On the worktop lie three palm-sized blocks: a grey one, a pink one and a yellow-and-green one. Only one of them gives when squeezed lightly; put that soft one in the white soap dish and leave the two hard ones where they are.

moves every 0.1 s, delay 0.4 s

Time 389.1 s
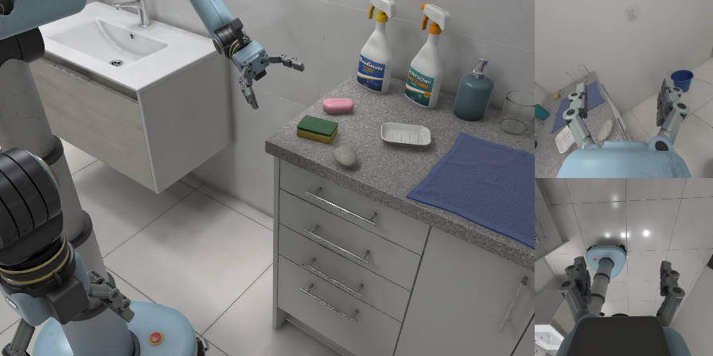C539 R442626328500600499439500420104e383597374 L502627485549507413419540458104e432568573

hold
L500501500500500501500
L502506501502500505500
L506514504505499512500
L511523508507496519500
L515531514510493525500
L517535520513489528500
L519535528514484530500
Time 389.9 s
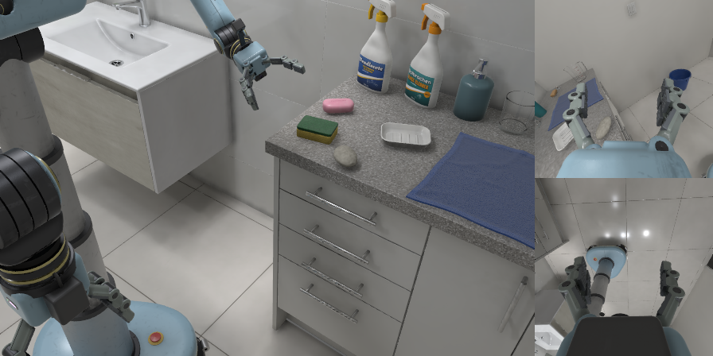C539 R442627328500600499439500420104e383597374 L503629486548512413417537458104e432568573

L521533536515479529500
L523528541515476526500
L522521543514474521500
L520514542513474516500
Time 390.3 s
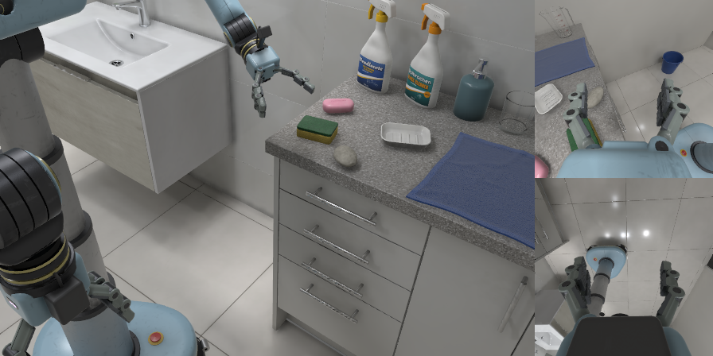C539 R442626328500600499439500420104e383597374 L510643493549543424414511451104e438563574

L519507538511476510500
L514502529508480506500
L509499519506487503500
L504499509503494501500
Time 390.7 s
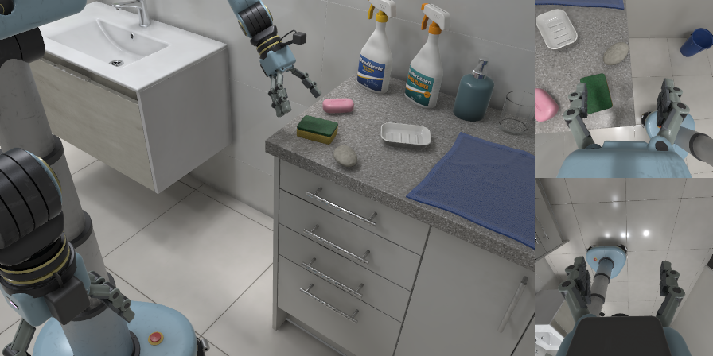C539 R442627328500600499439500420104e383597374 L519654511549574454436495423104e448555574

hold
hold
hold
hold
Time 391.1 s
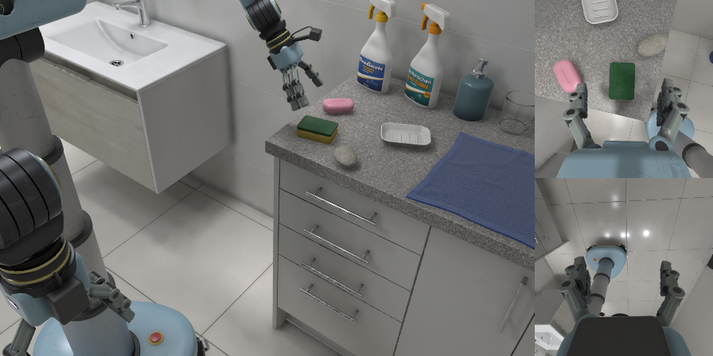C539 R442627328500600499439500420104e383597374 L524655522551582476457500410104e454551573

R500501500
R500506500e500506500 L499505500e500506500
R500514500e500515500 L499514500e500514500
R499520500e500521500 L500521500e499522500
R500521500e499522500 L501522500e499524500
R500519500e500521500 L500519500e502518500
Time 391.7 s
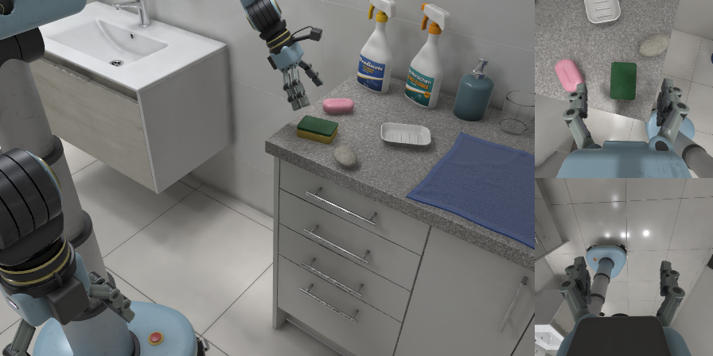C539 R442627328500600499439500420104e383597374 L524655522552582476458500409104e454551573

R500513500e500515500 L500512500e503511500
Le502504500
hold
hold
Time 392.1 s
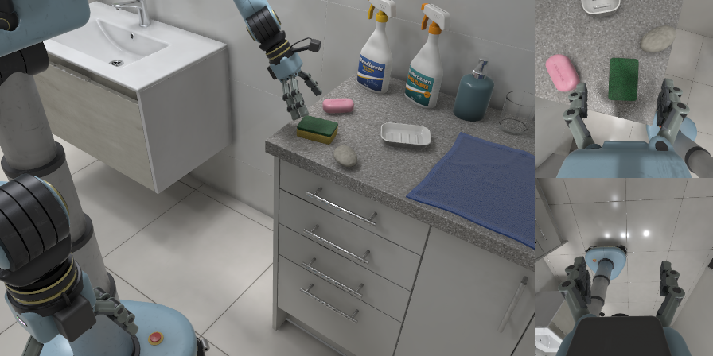C539 R442635328500600499439500420104e383604374 L524663522552582476458500409104e453559573

R499500500 L499500500
hold
L502503499500500500480
L508511497500501500500
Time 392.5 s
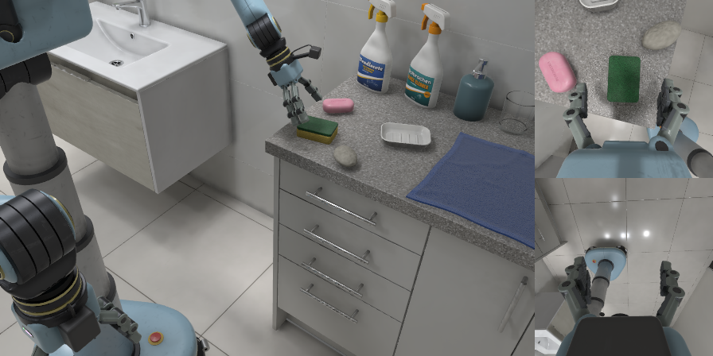C539 R442638328500600499439500420104e383608374 L525666522552582476458500409104e454562573

L513518494500502500471
L512519492
L509515493
L504508496
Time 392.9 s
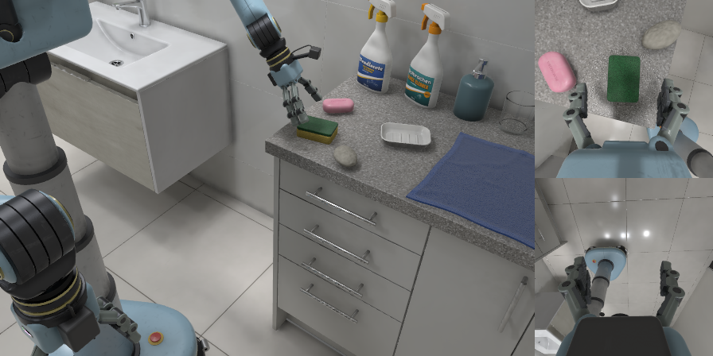C539 R442638328500600499439500420104e383608374 L525667522551582476458500409104e453564573

L501502499500500500500
hold
L500500501500500500474
L500500500
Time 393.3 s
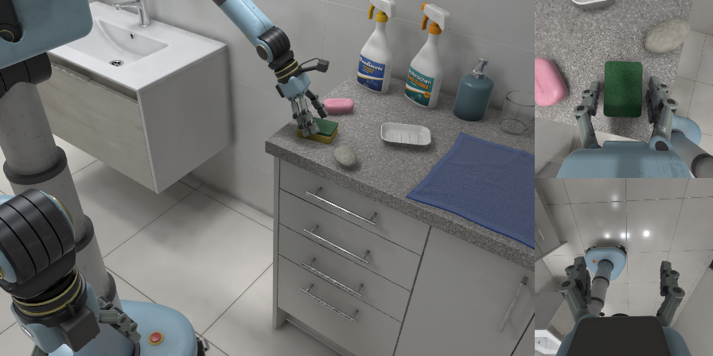C539 R442638328500600499439500420104e383608374 L530674519551583475456500410075e446581568

hold
hold
hold
hold
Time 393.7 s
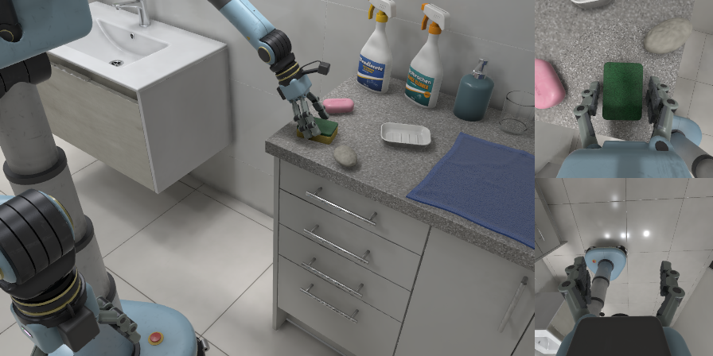C539 R442638328500600499439500420104e383608374 L530675519551583475456500410074e445582567

hold
hold
L505490499
L512480498
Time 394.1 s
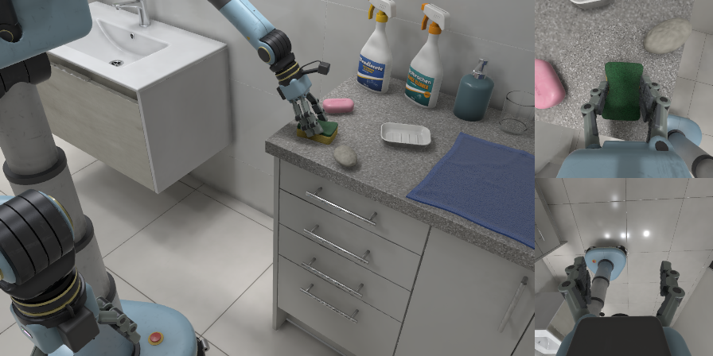C539 R442638328500600499439500420104e383608374 L530675519551583475456500410050e445582567

L521475497500498500500
L530475496500496500500
L539478494500495499500
L544483493500494499500
L547489493500493499500
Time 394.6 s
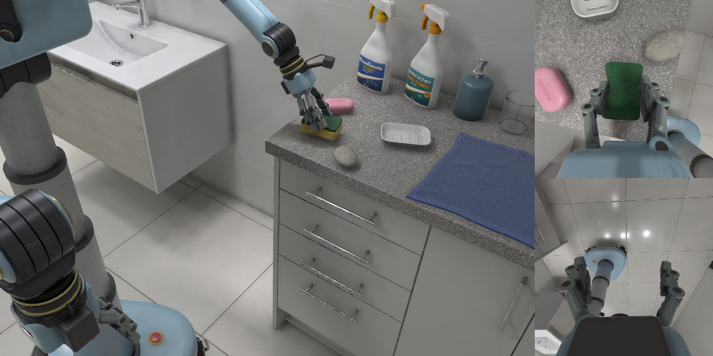C539 R442638328500600499439500420104e383608374 L534669519551583475457500410050e448578568

L548494493500493499500
L549498492500494499500
L548502492500494499500
L545505492500493499500
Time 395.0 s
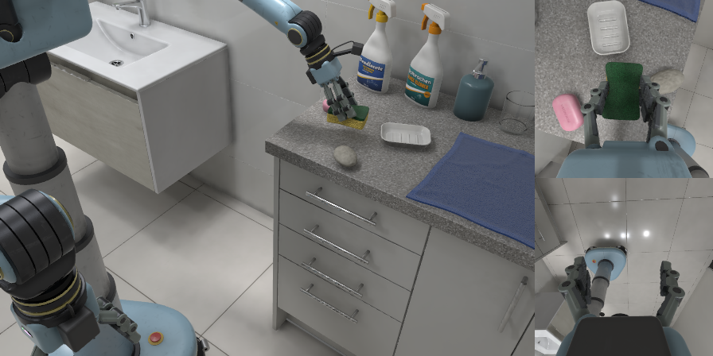C539 R442638328500600499439500420104e383608374 L551661516553582480464500407050e455580563

L541507493500493499500
L533508494500494498500
L523507495500495498500
L512505497
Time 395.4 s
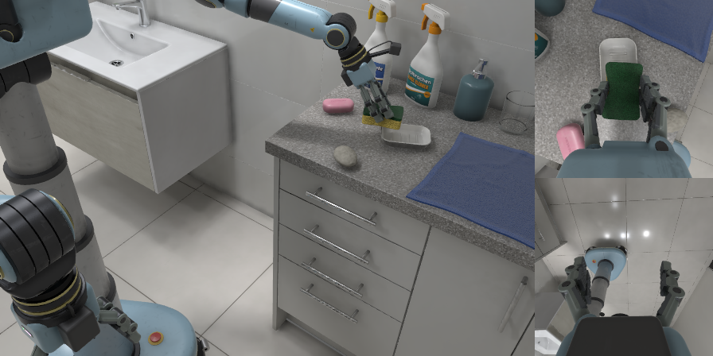C539 R442638328500600499439500420104e383608374 L572661514555582484473500404050e465593545

L505502499
L501501500
hold
hold
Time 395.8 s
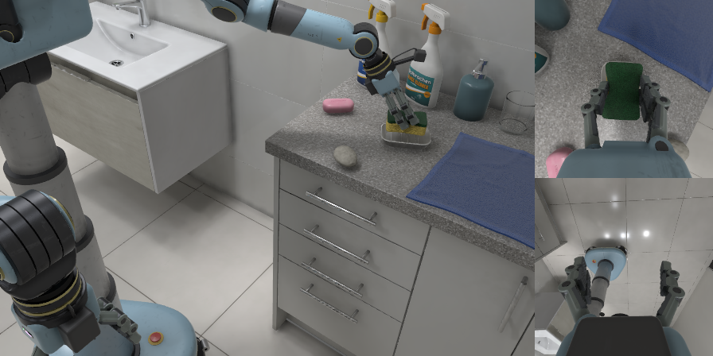C539 R442638328500600499439500420104e383608374 L586664512557581488481499402050e476594526

L499506502
L499512503
L499513502
L499511501
L499508500
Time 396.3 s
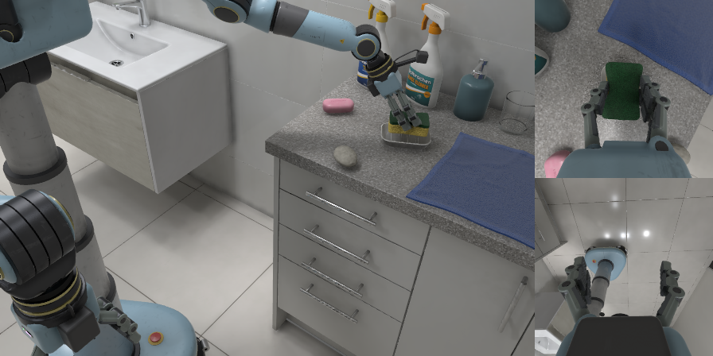C539 R442638328500600499439500420104e383608374 L586664512558581489481500402050e478593523

L499505500
L499503501
hold
hold
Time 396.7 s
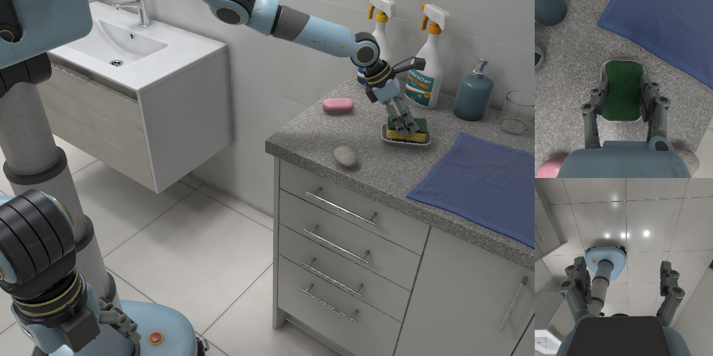C539 R442638328500600499439500420104e383608374 L586670512558581488481500402050e479593520

hold
L500499500500500500522
hold
L499500500
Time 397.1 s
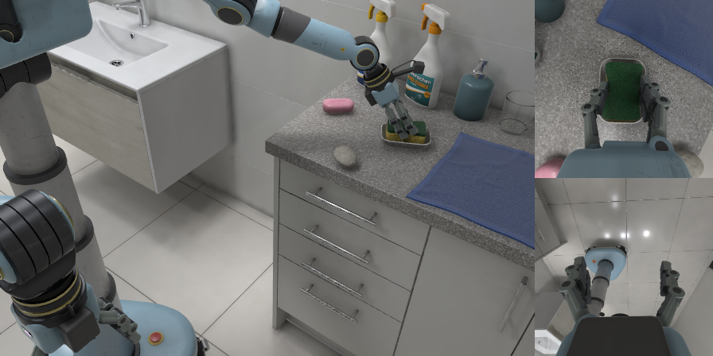C539 R442638328500600499439500420104e383608374 L586671513558581489481500402050e480592519

L499500500
hold
hold
L499492501500500500514
L497480501
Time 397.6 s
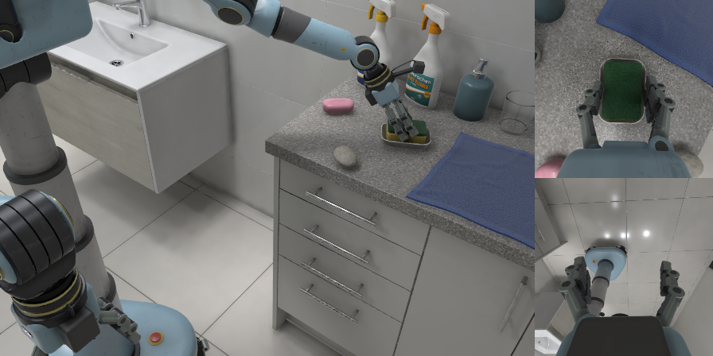C539 R442638328500600499439500420104e383608374 L586671512558581489481500402072e480592519

L491467504
L482458505
L476456506500500500500
L473459505
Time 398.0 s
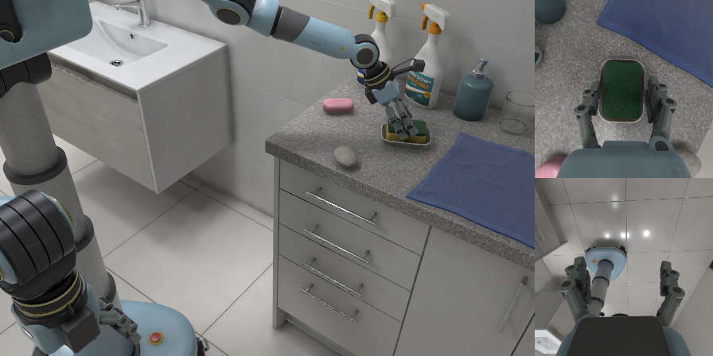C539 R442638328500600499439500420104e383608374 L586669513558581489481500402074e479593520

L479471503
L489487501
hold
hold
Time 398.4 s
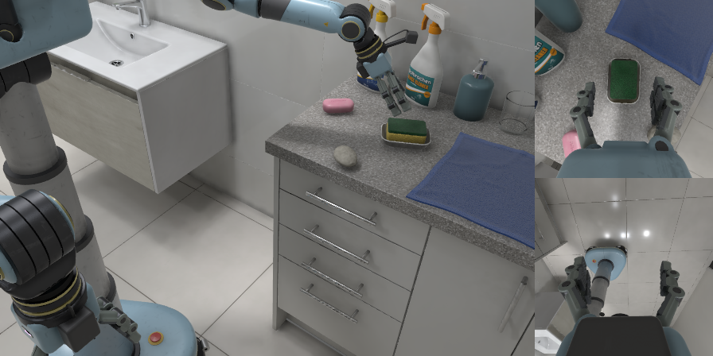C539 R442638328500600500439500420104e383608374 L578651515558581490482501402086e470592539

L500500500
hold
hold
hold
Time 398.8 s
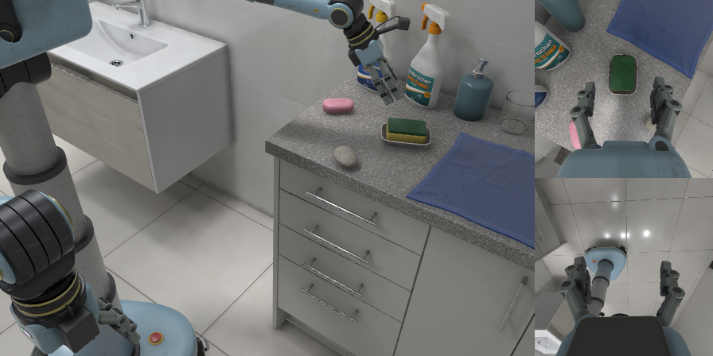C539 R442638328500600499439500421104e383608374 L574646515558581489481500402086e467586549

hold
hold
hold
hold
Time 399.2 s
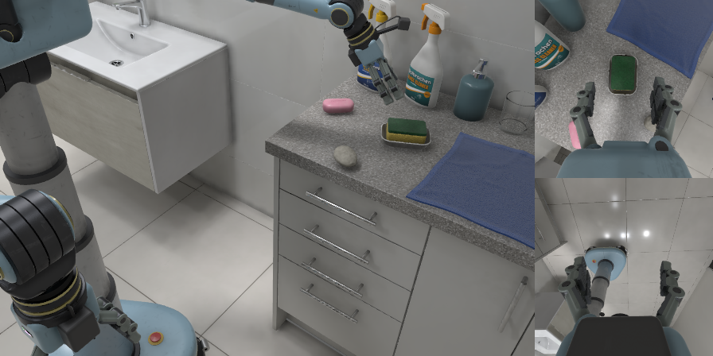C539 R442638328500600499439500420104e383608374 L573646515558581489481500402086e467587549

hold
hold
hold
hold
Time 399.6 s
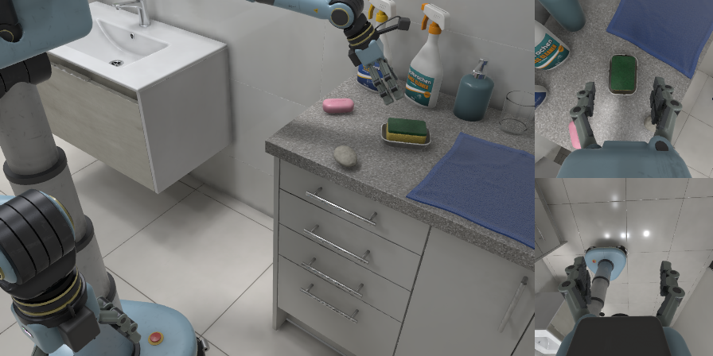C539 R442638328500600499439500420104e383608374 L573646515558581489481500402086e467587549

hold
hold
hold
hold
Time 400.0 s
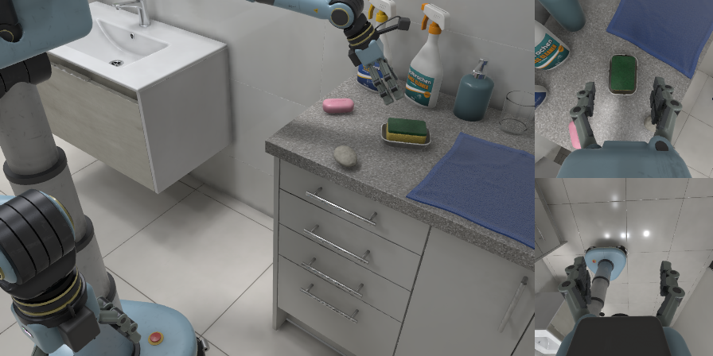C539 R442638328500600499439500420104e383608374 L574646515558581489481500402086e467587549

done
